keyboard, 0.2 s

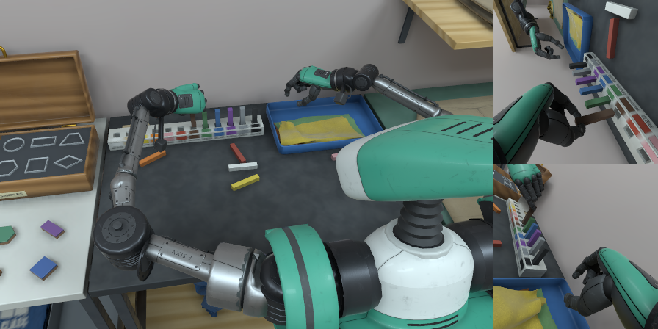R 145 689 949, -41 88 24, -77 -48 43, 17, tips 15 24 124, 15 69 126, 6 43 74, -10 40 66, -21 39 59. L -149 674 883, -13 62 78, -98 1 -18, 3, tips 15 -33 124, 16 -58 126, 7 -45 65, -10 -42 58, -22 -41 52. Base. Camera 1593, 1 72 70, 100 -1 0

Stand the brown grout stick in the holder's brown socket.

L> f1 w2 j1 x3 thumb 1 -1 0
